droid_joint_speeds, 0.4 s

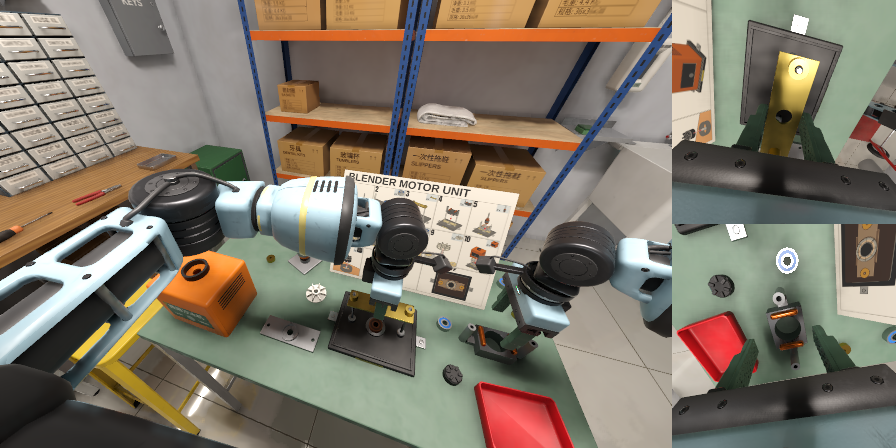R joints 121 54 -106 112 89 -78 -27, 465 -269 905, 0 0 -100, 99 -10 0, 68. L joints 114 9 -96 93 90 -84 -12, 454 -26 918, 0 0 -100, -99 10 0, 40. Torso joints 426. Base. Head 12 40. Camera 187 17 1345, 75 15 -64, 20 -98 0

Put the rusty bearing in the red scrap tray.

[0.10, -0.46, 0.15, -0.02, 0.20, -0.15, 0.42, 0.46, 0.18, 0.13, 0.16, 0.10, 0.19, -0.19, -0.03, 1.00, 0.005, 0.000, 0.000, 0.000, 0.00, 0.00]
